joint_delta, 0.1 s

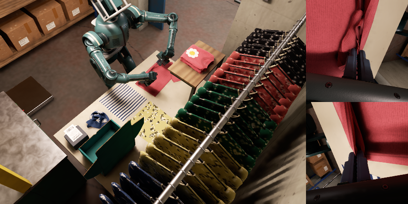R joints 82 20 -99 78 117 -97 -32, 384 -77 42, -61 0 -79, 79 -1 -61, 3. L joints 90 40 -111 99 112 -87 -37, 357 188 30, -50 1 -87, -87 0 50, 4. Torso joints 346. Base. Camera 1178 -892 1501, -33 42 -84, 76 65 3

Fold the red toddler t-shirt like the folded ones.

R477468499414519458455497 L487483503459525474477496 B500500500
